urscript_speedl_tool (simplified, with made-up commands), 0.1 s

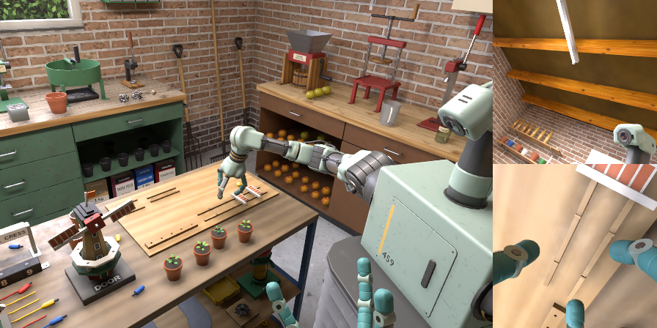R -40 719 1112, -24 97 9, 56 22 -80, 67, tips 0 -42 147, 36 21 147, -36 21 147. L 134 338 314, -21 -82 53, 29 -57 -77, 142, tips 0 82 147, 71 -41 147, -71 -41 147. Base. Camera 813, 2 48 88, 100 -5 0

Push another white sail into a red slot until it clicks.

right: speedl(in_tool([0.145, -0.035, 0.055, -0.49, 0.21, -0.42]), a=5)
right: rq_move(134)
right: set_thumb([0.000, 0.000, 0.000])
right: set_index([0.000, 0.000, 0.000])
right: set_middle([0.000, 0.000, 0.000])
left: speedl(in_tool([0.000, 0.000, 0.000, 0.00, 0.00, 0.00]), a=5)
left: rq_move(0)
left: set_thumb([0.000, 0.000, 0.000])
left: set_index([0.000, 0.000, 0.000])
left: set_middle([0.000, 0.000, 0.000])
set_base([0.000, 0.000, 0.00])
